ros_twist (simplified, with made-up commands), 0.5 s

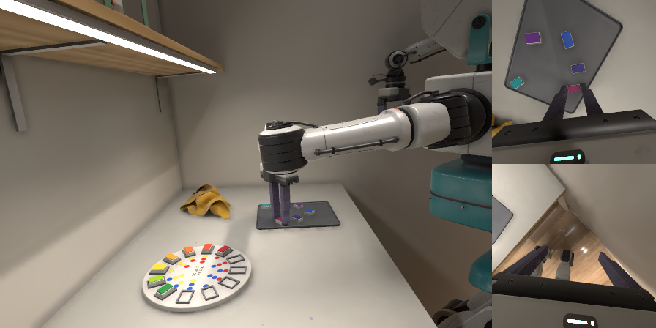R 407 -170 997, 0 0 -100, 0 -100 0, 128. L 436 348 804, 0 0 -100, -100 2 0, 37. Camera -257 863 1165, 84 -49 -21, -52 -85 -8

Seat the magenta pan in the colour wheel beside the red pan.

right_twist: {linear: {x: 0.000, y: 0.000, z: 0.000}, angular: {x: 0.00, y: 0.00, z: 0.00}}
right_gripper: {position: 0.128}
left_twist: {linear: {x: -0.001, y: 0.002, z: 0.034}, angular: {x: 0.00, y: 0.00, z: 0.00}}
left_gripper: {position: 0.024}
